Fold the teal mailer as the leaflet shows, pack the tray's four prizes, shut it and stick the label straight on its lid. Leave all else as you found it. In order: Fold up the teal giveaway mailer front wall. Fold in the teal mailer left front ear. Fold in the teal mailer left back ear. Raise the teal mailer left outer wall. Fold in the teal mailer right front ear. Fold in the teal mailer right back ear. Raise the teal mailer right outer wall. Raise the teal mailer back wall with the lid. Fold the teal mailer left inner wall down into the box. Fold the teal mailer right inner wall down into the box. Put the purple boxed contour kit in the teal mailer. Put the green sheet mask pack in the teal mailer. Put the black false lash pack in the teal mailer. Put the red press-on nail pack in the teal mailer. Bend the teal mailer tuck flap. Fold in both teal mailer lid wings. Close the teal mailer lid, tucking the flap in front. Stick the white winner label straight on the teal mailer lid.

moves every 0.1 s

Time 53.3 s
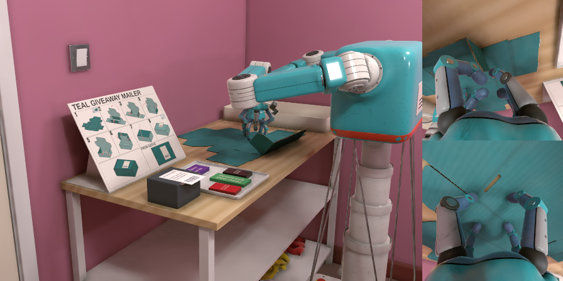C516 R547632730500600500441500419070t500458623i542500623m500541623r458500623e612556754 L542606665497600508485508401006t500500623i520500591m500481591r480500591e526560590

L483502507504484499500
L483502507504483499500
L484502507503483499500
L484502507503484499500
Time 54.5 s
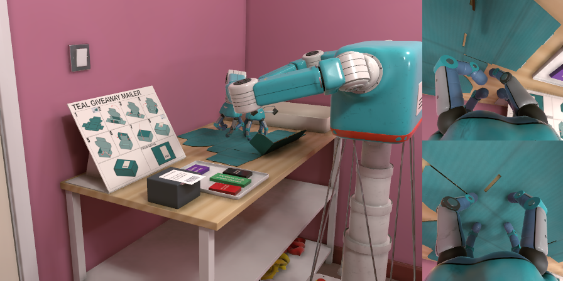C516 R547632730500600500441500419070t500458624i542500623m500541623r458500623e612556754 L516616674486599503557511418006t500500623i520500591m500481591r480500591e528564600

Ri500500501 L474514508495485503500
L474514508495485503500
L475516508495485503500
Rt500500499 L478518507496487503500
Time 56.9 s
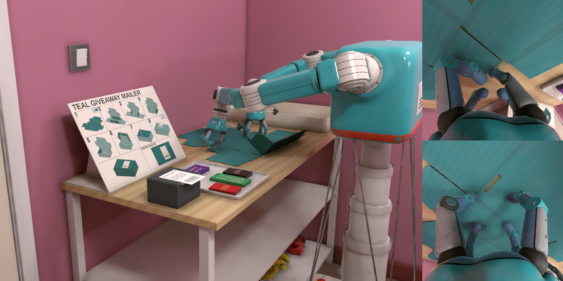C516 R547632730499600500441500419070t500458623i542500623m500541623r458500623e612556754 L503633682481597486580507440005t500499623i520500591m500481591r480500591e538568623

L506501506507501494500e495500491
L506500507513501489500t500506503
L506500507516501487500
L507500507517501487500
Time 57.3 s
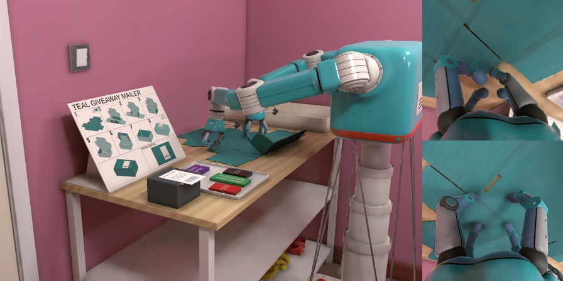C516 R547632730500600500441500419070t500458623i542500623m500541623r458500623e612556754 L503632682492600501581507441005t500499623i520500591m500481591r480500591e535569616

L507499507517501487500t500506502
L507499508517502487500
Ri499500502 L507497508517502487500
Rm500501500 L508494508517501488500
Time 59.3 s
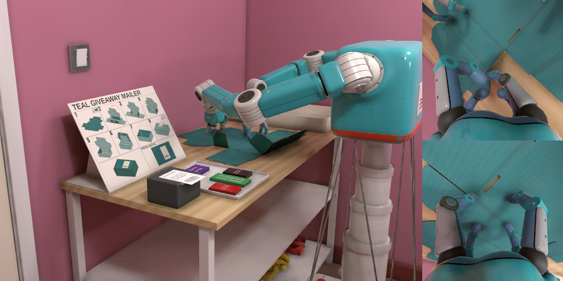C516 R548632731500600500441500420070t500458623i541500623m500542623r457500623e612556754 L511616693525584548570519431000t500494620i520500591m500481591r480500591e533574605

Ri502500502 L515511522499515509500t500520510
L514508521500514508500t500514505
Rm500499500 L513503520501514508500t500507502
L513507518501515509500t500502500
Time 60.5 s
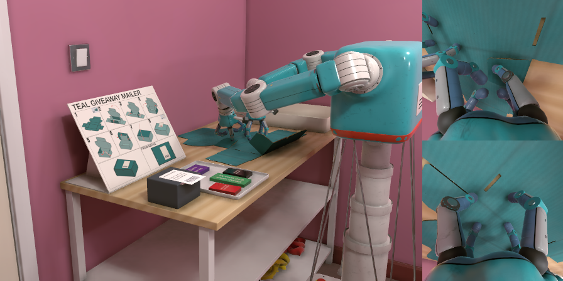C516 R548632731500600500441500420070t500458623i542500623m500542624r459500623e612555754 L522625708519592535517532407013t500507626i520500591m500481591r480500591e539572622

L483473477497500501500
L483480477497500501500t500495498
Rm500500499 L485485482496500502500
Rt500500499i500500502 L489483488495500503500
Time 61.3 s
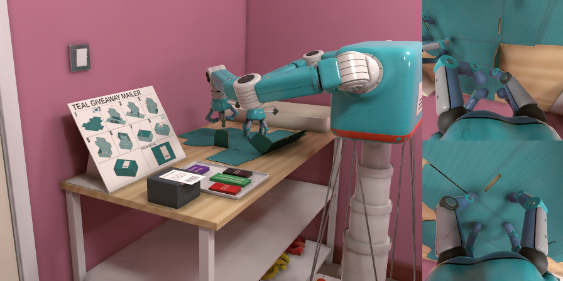C516 R548632731500600500441500420070t500458623i542500623m500542623r458500623e612556754 L513610696513596526515524404006t500500623i520500591m500481591r480500591e533563614

Rr498500501
hold
R501512497t500504500i496500501m500496501r503500501 L500499499
R502505497t500512499i488500500m500488500r512500500 L504498493
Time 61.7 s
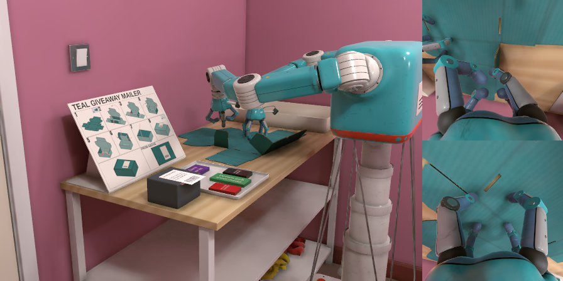C516 R548632731500600500441500420069t500459623i542500623m500541623r458500623e612556754 L514610696513596526515524404006t500500623i520500591m500481591r480500591e532563614

R503495496t500512500 L507497484
R503480496t500508500i487500500m500489500 L511496474
R503465497t500505500i494500499m500495500 L517494468e491503463
R505457496t500501500m500499500 L521493462500499500500
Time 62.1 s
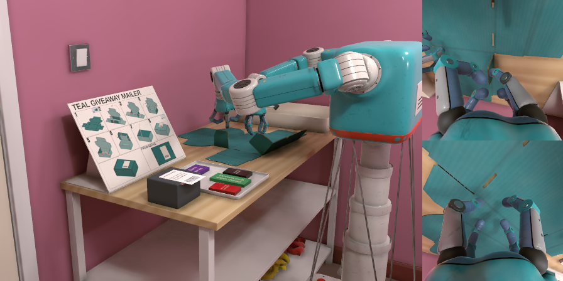C516 R548626730500600500441500419047t500470623i530500623m500530623r469500623e613551756 L517609688513596526515524404006t500500623i520500591m500481591r480500591e529565601

R508456493500502501500t500514495i481500493m500482493r519500493e506472509 L522494459499497500500
R517466487501507503500t500501500i499500500m500499500r503500500e510474512 L522498459497493501500
R526481479501512505500t500508497i489500496m500488496r512500496 L523502462495488502500
R530493476501515506500t500494502i508500503m500507503r493500503 L522505466494485503500
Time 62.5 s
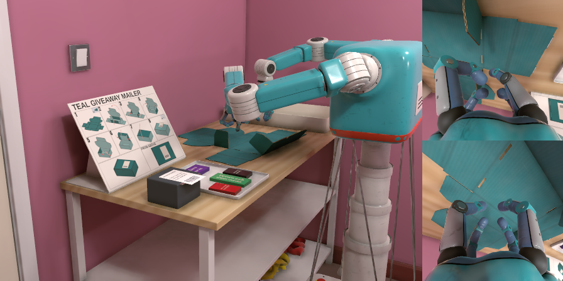C516 R555610724495600502433498426032t500477622i522500621m500522621r478500621e618541762 L528608668508597524525521406006t500500623i520500591m500481591r480500591e528567583

R529499476502516506500i506500502 L520507469494484503500
R528502476502516506500 L519507471494484502500
R530502475501517507500 L519507471494484503500
R530502475501517507500 L519509471495484504500
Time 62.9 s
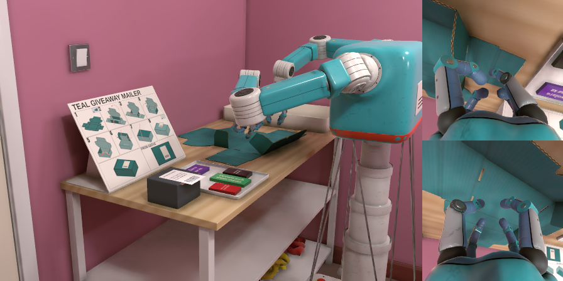C516 R568611713485599507418491444041t500473623i527500623m500527623r473500623e621539764 L536612655498599516547515413006t500500623i520500591m500481591r480500591e529568574

R530502475502516506500 L517513473497485505500
R529502475502516506500e491501492 L511520481503489507500
R529502476502516506500 L505525491508494509500
R528503477502516507500 L501522497510498508500
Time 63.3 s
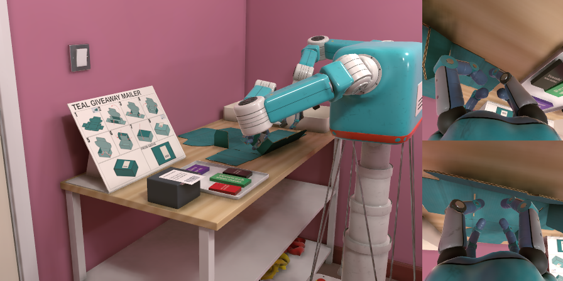C516 R580612703477596514408484465041t500472623i527500623m500527623r473500623e617540761 L540620646485597518559523423006t500500623i520500591m500481591r480500591e533574566

R525505478503515508500 L500517500509500507500
R517510485505512509500 L500510500505500504500
R508514493507509512500
R499517501508505514500
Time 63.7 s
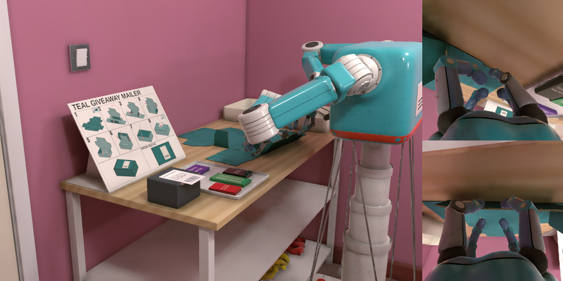C516 R587616697466590526407470480041t500472623i527500623m500527623r473500623e610547753 L540625647479594526558533426006t500500623i520500591m500481591r480500591e535577562

R493518505509502513500
R492517506509500512500
R492513506508500510500
R495507504505500506500
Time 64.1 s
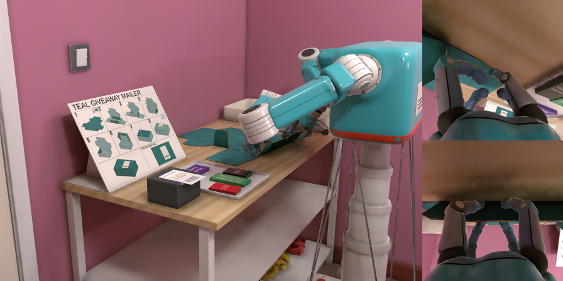C516 R583623700451579537413456477041t500472623i527500623m500527623r473500623e607554747 L540625647479594526558533426006t500500623i520500591m500481591r480500591e535577562

hold
hold
hold
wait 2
L502498499
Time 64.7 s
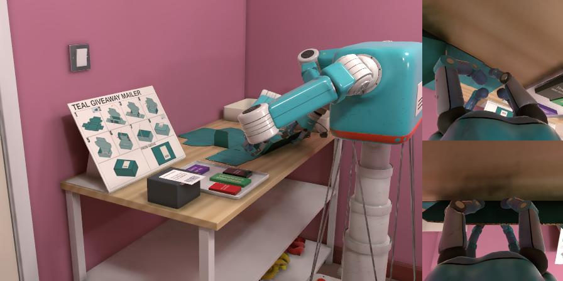C516 R583624700449577538414455476041t500472623i527500623m500527623r473500623e606554746 L540625647479594526558533426006t500500623i520500591m500481591r480500591e535577562

hold
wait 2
Rt500504500i496500500m500495500r505500500
hold
Rt500504500i495500500m500495500r505500500
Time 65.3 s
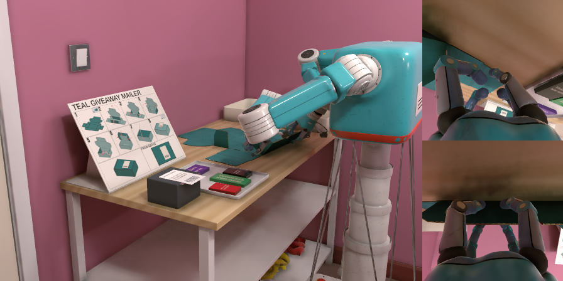C516 R583624700449577538414455476036t500475623i525500623m500524623r475500623e606554746 L540625647479594526558533426006t500500623i520500591m500481591r480500591e535577562

Rt500504500i495500500m500495500r505500500
Rt500504500i495500500m500495500r505500500
Rt500504500i495500500m500495500r505500500
Rt500504500i495500500m500495500r506500500
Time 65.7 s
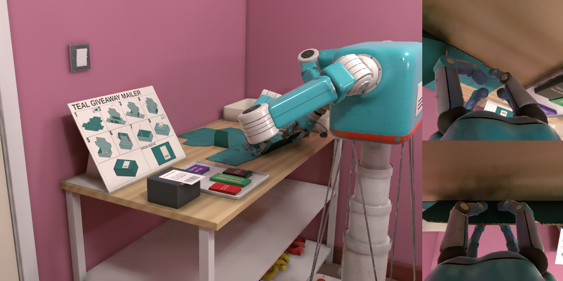C516 R583624700449577538414455476026t500480623i520500623m500519623r481500623e606554746 L540625647479594526558533426006t500500623i520500591m500481591r480500591e535577562

Rt500504500i495500500m500495500r506500500
Rt500504500i495500500m500495500r506500500
Rt500504500i495500500m500495500r506500500
Rt500504500i495500500m500494500r506500500
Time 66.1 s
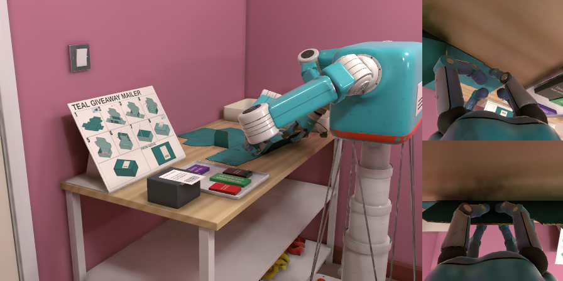C516 R583624700449577538414455476017t500484623i515500623m500515623r486500624e606554746 L540625647479594526558533426006t500500623i520500591m500481591r480500591e535577562

Rt500504501i495500500m500494500r506500500
Rt500504501i495500500m500494500r506500500
Rt500505500i495500500m500494499r501500499
Rt500506499i499500499m500498499
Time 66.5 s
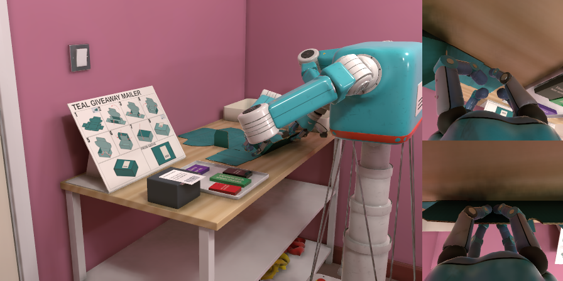C516 R583624700449577538414455476006t500489624i511500624m500509624r490500624e606554746 L540625646479594526558533426006t500500623i520500591m500481591r480500591e535577562

Rt500502499i497500498m500496498r505500498
Rt500514492i479500487m500478486r524500486
Rt500524481i465500470m500464468r538500468
Rt500531472i459500456m500459453r542500453
Rt500529474i461500458m500460455r541500454
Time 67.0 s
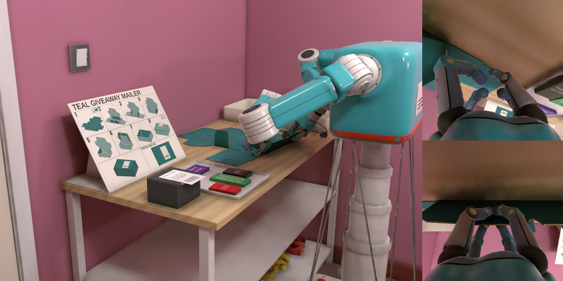C516 R583624700449577538414455476001t500493622i508500622m500507623r493500623e606554746 L540625647479594526558533426006t500500623i520500591m500481591r480500591e535577562

hold
Rr541500455
hold
hold
R500495500499500498500
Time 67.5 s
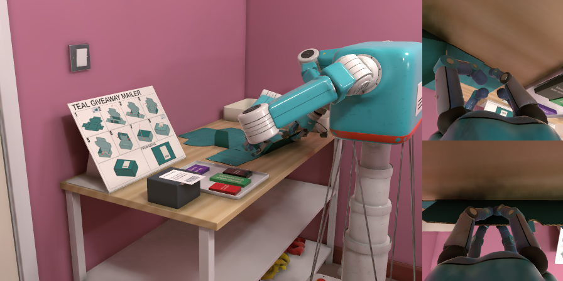C516 R583624700449577538414455476000t500493622i508500622m500507623r493500623e606554746 L540625647479594526558533426006t500500623i520500591m500481591r480500591e535577562

R499490501497500497500 L500500499
R498486502496500496500 L500504499503500502500
R498484502496500495500 L499509499505501504500
R497484502497501495500e504483508 L499511500505501504500
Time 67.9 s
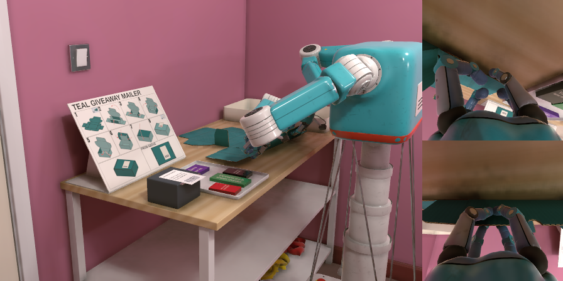C516 R582618701455583533411460478000t500493622i508500622m500507623r493500623e609549750 L540628646476592530556539427006t500500623i520500591m500481591r480500591e537579559

R497486502497501495500 L499510501504500503500
R498489502497500497500 L499506502
R499492501498500498500t500527476i461501458 L498504503501500501500
L493501505
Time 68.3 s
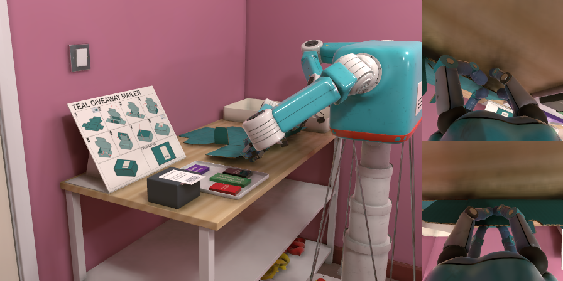C516 R581615701459586531409464480000t500493622i508500622m500507623r494500623e610544753 L538631648474591533555542428006t500500623i520500591m500481591r480500591e539581558

L490499507
L489497508
L490496508
R502501499501500501500 L493492505498500502500
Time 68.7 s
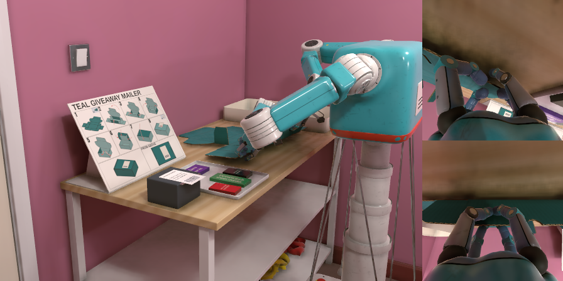C516 R581615701459586531409464480000t500493622i508500622m500507623r494500623e610544753 L533631651474591533555542428006t500500623i520500591m500481591r480500591e537580561

R502503499501500502500 L495488503495500504500
R503506499502501503500 L496487501493500505500
R503508498503501503500 L494487500492500506500
R503510497504500504500 L493487498491500507500
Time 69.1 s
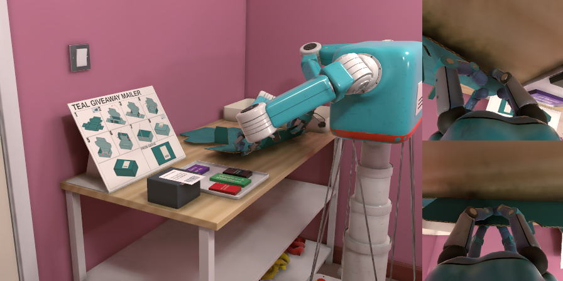C516 R582618701455583534411460479000t500493622i508500622m500507623r494500623e609547751 L531626651466591523552538423007t500500624i520500591m500481591r480500591e534578567

R504511498504500504500i461501458r540501455 L493487496491500507500
R504511498503500504500i461501458m500460454r540501454 L494488494493500505500
R503509498503499503500i461501458r540501454 L495488493496500503500t500499499
R502507498503499502500t500527477i461501458r540501455 L496486493498500502500
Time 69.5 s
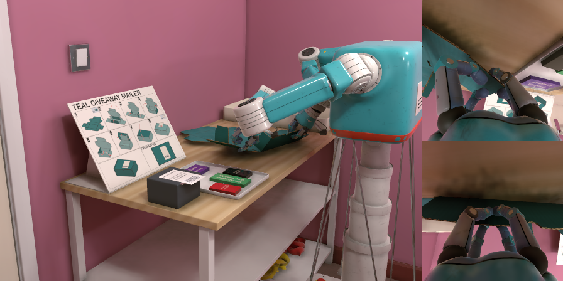C516 R583623700450578537413456477001t500493622i508500622m500507623r494500623e607552747 L528621649460590515549535420007t500501624i520500591m500481591r480500591e532574570

R502506499502500501500i461501458r540501455 L497483496t500498499
R502505500i461501458r540501455 L502479502503500498500
R501505500i461502458r540501455 L507475509506500495500t500497499
R501504501i461502458r540501455 L511472515507499494500e495491507
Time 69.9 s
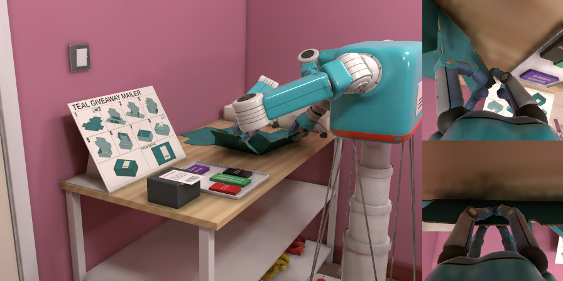C516 R583624699449577539414455476001t500493622i508500622m500507623r494500623e606554746 L529611650464591520551537422007t500501624i520500591m500481591r480500591e531571569

Ri461502458r540502455 L515471520507499494500t500497498e494492514
Ri461502458r540502455 L519473525507500495500
Ri461502458r540502455 L522475529507500495500
Ri461502458r540502455 L524480532507500495500
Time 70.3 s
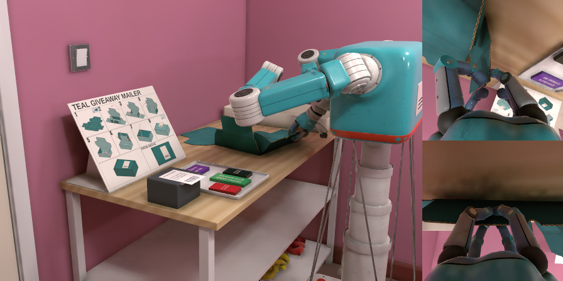C516 R583624699449577539414455476001t500493622i508500622m500507623r494500623e606555746 L538600662471591529554541427005t500499623i520500591m500481591r480500591e529569578

Ri461502458r540502455 L524486532506500496500
Ri461502458r540502455 L523492530
Ri461502458r540502455 L521496528t500499500
R501503502499500499500i461502458r540502455 L517499523t500501500
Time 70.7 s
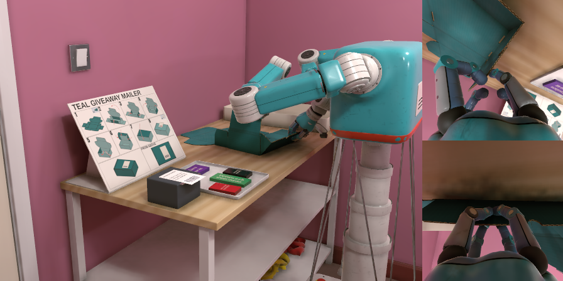C516 R583624699449577539414455476001t500493622i508500622m500507623r494500623e606555746 L548598675474591533555542428005t500499623i520500591m500481591r480500591e529570594

Ri461502458r540502455 L511500515
Ri461502458m500460453r540502455 L498499497
Ri461502458r540502455 L485498480
Ri461502458r540502455 L477502468
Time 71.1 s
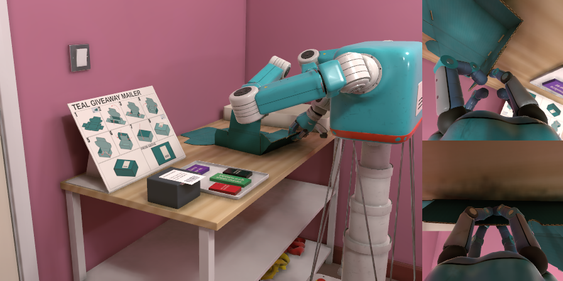C516 R583624700449577539414454476001t500493622i508500622m500507623r494500623e606555746 L546598673473591533555542428005t500499622i520500591m500481591r480500591e529570593

Ri461502458r540502455 L474507464t500500501
Ri461502458r540502455 L473513464
Ri461502458r540502455 L476516468t500500501
Rt500527478i461502458r540502455 L486511481
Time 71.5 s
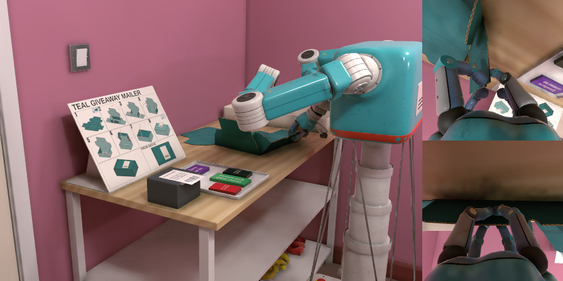C516 R583624700449577539414454476001t500493622i508500622m500507623r494500623e606555746 L535603658474591533555542428006t500499623i520500591m500481591r480500591e530571572

Ri461502458r540502455 L495503494
Ri461502458r540502455
Ri461502458r540502455
Ri461502458r540502455
Ri461502458r540502455
Ri461502458r540502455
Rt500526478i461502458r540502455 L500499501
Ri461502458r540502455
Ri461502458r540502455
Ri461502458r540502455
